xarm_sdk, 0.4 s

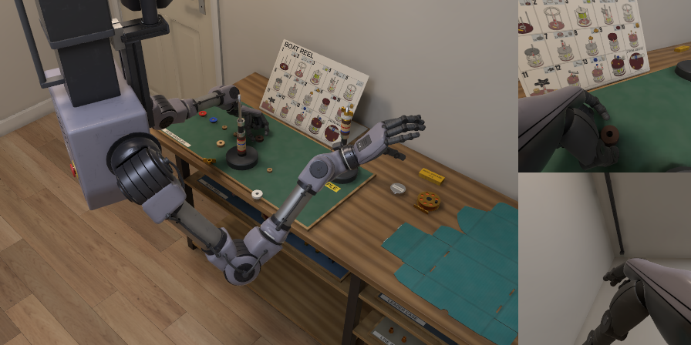R 684 -318 495, 92 -36 -18, 16 -9 98, 96, tips 15 -12 123, 26 105 124, 5 106 125, -16 106 122, -40 102 103. L 620 418 31, 7 -49 -87, -97 -24 6, 29, tips 15 -16 124, 23 -76 125, 5 -43 74, -11 -40 66, -27 -38 59. Base. Camera -134 -1170 1369, 32 68 -66, 90 -44 -1
right.set_servo_cartesian([684.4, -318.0, 495.2, 100.6, -1.2, 68.4])
right.set_gripper_position(850)
right.move_thumb(15.0, -12.1, 123.1)
right.move_index(25.9, 105.5, 124.4)
right.move_middle(5.0, 106.4, 125.3)
right.move_ring(-16.1, 106.2, 121.7)
right.move_little(-39.7, 102.0, 103.2)
left.set_servo_cartesian([620.1, 417.6, 30.7, 176.2, -29.3, -74.2])
left.set_gripper_position(252)
left.move_thumb(14.6, -16.2, 123.9)
left.move_index(23.1, -76.1, 125.4)
left.move_middle(5.0, -43.3, 74.2)
left.move_ring(-11.3, -40.1, 65.7)
left.move_little(-27.1, -37.8, 59.3)
base.move(0.0, 0.0, 0.0)

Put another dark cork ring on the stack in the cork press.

right.move_index(25.9, 105.4, 124.4)
right.move_ring(-16.1, 106.2, 121.8)
left.set_servo_cartesian([620.1, 417.6, 25.7, 176.2, -29.2, -74.1])
left.set_gripper_position(192)
left.move_thumb(15.9, -21.9, 123.9)
left.move_index(22.9, -71.1, 125.5)
left.move_middle(5.0, -43.3, 73.1)
left.move_ring(-11.3, -40.1, 66.7)
left.move_little(-27.1, -36.7, 59.1)
base.move(0.0, -0.2, 0.0)
